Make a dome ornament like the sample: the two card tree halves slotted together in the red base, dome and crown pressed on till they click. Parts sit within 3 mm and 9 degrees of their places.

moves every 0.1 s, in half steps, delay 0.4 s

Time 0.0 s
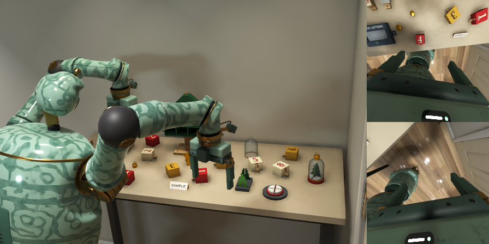C523 R510662508501600499579499438110e459591459 L437651588500600500579500439110e375603627

hold
R498496499 L498496499
R498490499e500494496 L498490499e497490496
R499482497e502486492 L497480496e495480493
R497474496e504478491 L497472496e492472489
R497466496e504470491 L497468496e491464487
R498460499501500498500e504462491 L498460499501500498500e490458484
R498454499e504458493 L498452499e489452481
R498446499e501456494 L498446499e490450479
R500446500e503456495 L498448499e493456483
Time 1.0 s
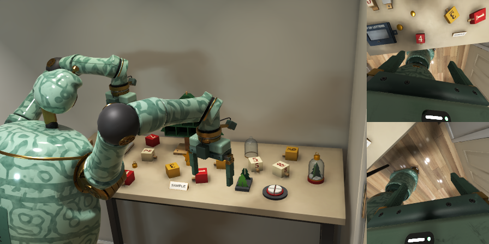C523 R510658508501600500579499438110e459588458 L436647588500600500579500439110e374599625

R500454500e504458496 L500454500e493456483
R498458499e505460494 L500460500e493456483
R498458499e504460493 L498458499e493456483
R498458499e504460496 L498456499e494458486
R500456500e504460496 L498456499e495462487
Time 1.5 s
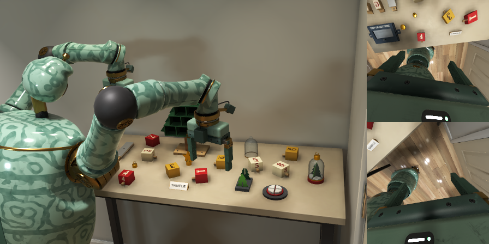C523 R510645508501600500579499438110e459577456 L436634588501600501579500439110e372587621

R500458500e503460495 L500460500e495460487
R500458500e502460496 L500458500e495462487
R498458499e502460496 L498458499e496462489
R498458499e503462495 L497458501e495460487
R500460500e504462496 L499460502e495458487
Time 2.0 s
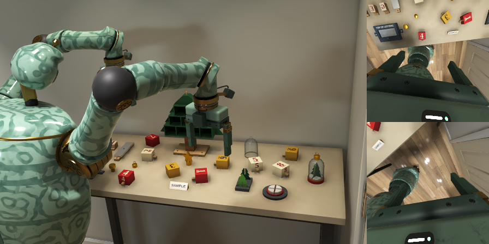C523 R510634508501600500579499438110e461566455 L436623588501600501579500439110e370575617

R500458500e504460497 L500458500e499462488
R500458500e504460497 L500458500e499462488
R500458500e504460497 L498460499e497460487
R498456499e502460496 L498458499e498462490
R498458499e504460497 L500458500e498462490
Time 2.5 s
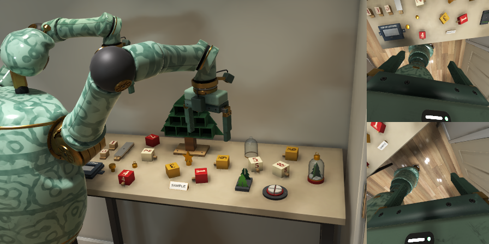C523 R510623508501600500579499438110e462555454 L436612588501600501579500439110e368564613

R500458500e504460497 L500458500e498460490
R500458500e503460499 L500458500e498460490
R499460502e503460499 L499460502e498460490
R499460502e503462499 L499460502e498460490
R500458500e503462499 L500460500e500462491
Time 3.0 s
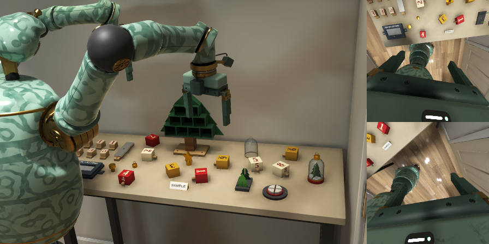C523 R510611508501600500579499438110e462544453 L436601588501600501579500439110e368554611

R498460499e504462497 L498460499e499464493
R498460499e504462497 L498460499e499462493
R500460500e504462500 L500460500e500462491
R500458500e504462500 L500458500e502462492
R500458500e504460500 L500458500499500502500e501462494
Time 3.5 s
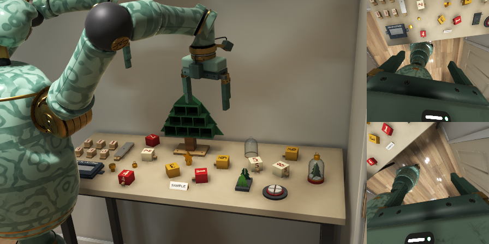C523 R510600508501600500579499438110e463534453 L436590588501600501579500439110e367543608

R500458500500500500500e504460500 L500460500e501460494
R500462500e504462500 L500464500e500462496
R500470500e507466499 L499470502e498464499
R500478500500500500500e505476498 L499478502e498474499
R497486501e504488500 L499486502e500486500
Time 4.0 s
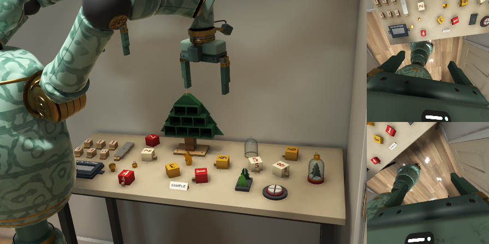C523 R510590508501600500579499438110e464523452 L437579588500600500579500439110e367533606

hold
R500496500
hold
hold
hold
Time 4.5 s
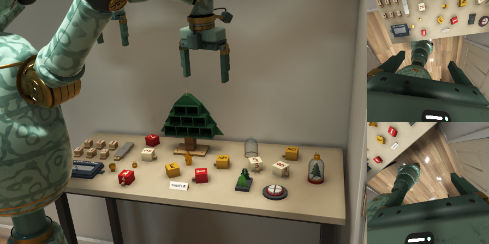C523 R510583508501600500579499438110e465516452 L437573588500600500579500439110e367526606

B500499501
B503495507
B507486519
B513476532
B518467545
B522460556
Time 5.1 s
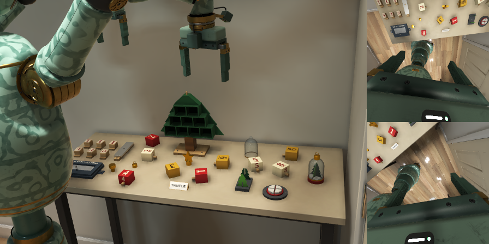C523 R510583508501600500579499438110e465516452 L437572589500600500579500439110e367526606

B526453565
B530448571
B531446575
B532446577
B531447575
